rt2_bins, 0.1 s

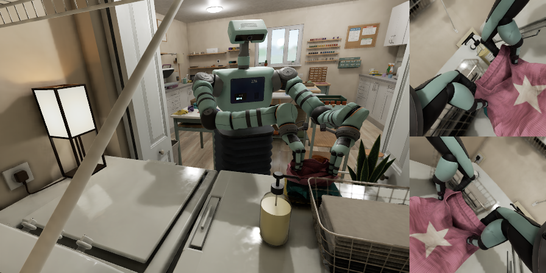R 585 1 119, 19 0 -98, 96 -21 18, 1, tips 14 26 105, 18 40 105, 4 39 106. L 634 91 119, 10 -16 -98, -70 69 -19, 1, tips 12 -27 105, 18 -41 105, 5 -41 105. Base. Camera 1128 -373 470, -93 11 -35, 14 99 -6

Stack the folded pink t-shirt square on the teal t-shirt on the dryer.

0 129 128 127 127 127 128 255 128 128 128 128 128 128 128 128 128 129 128 127 128 127 128 255 128 128 128 128 128 128 128 128 128 128 128 128
